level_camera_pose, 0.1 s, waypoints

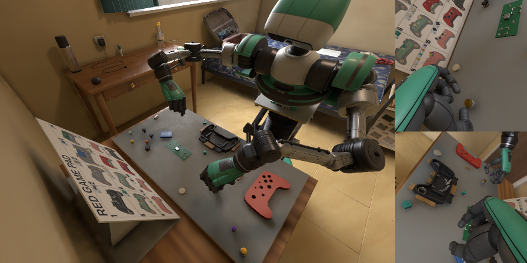R -88 448 634, 0 100 0, 60 0 -80, 16, tips 15 25 125, 15 68 125, 6 44 75, -9 40 66, -22 39 59. L 56 507 310, 0 100 0, 100 0 -1, 15, tips 17 -25 107, 17 -68 107, 6 -44 74, -10 -40 66, -21 -39 60. Base. Camera 564, -1 67 74, 100 2 0
R478612408500600500560500420016t500500500i500500500m500500500r500500500l500500500 L514627328500600500600500499015t500500500i500500500m500500500r500500500l500500500 B500500500

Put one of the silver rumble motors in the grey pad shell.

R478612409m501500500r500500501 L513628327500600500600500503016t501500500m500500501 B499501500
